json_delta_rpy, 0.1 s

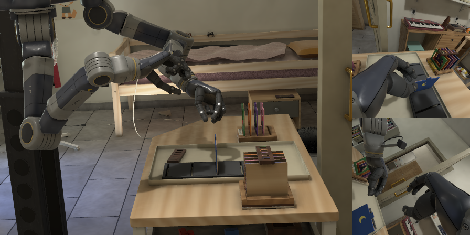R 515 -211 1112, 69 33 -64, 23 75 63, 36, tips 15 21 124, 24 72 126, 6 72 126, -10 40 66, -21 39 60. L 560 -103 987, 20 -71 -67, -96 -27 0, 8, tips 15 -35 124, 24 -58 125, 6 -59 125, -10 -40 66, -21 -40 59. Base. Camera 1021 -1679 1446, -32 91 -27, 95 32 -6

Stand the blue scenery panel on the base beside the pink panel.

{}
